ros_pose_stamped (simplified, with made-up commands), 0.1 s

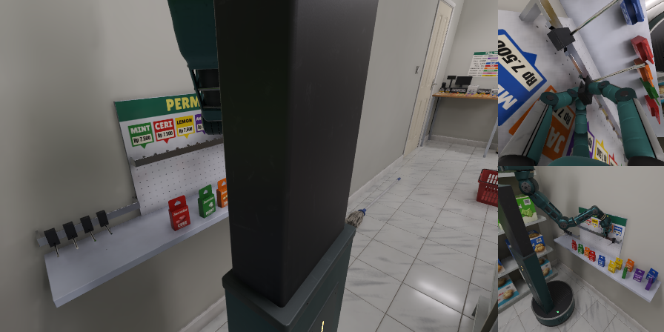R 470 -416 265, 29 -3 -96, -39 91 -14, 7, tips 0 -6 152, 19 11 152, -6 4 152. Base. Camera -264 277 508, 61 -70 -38, -76 -65 -3
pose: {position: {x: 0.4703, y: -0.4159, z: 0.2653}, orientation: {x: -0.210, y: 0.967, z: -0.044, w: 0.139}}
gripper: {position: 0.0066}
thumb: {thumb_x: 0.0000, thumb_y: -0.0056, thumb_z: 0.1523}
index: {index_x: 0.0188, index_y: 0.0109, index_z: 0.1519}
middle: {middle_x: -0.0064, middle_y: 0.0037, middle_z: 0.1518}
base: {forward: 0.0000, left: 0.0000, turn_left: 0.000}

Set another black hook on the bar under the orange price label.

pose: {position: {x: 0.4731, y: -0.4161, z: 0.2537}, orientation: {x: -0.206, y: 0.967, z: -0.045, w: 0.140}}
gripper: {position: 0.0000}
thumb: {thumb_x: 0.0000, thumb_y: 0.0061, thumb_z: 0.1455}
index: {index_x: 0.0034, index_y: 0.0022, index_z: 0.1442}
middle: {middle_x: 0.0076, middle_y: -0.0042, middle_z: 0.1423}
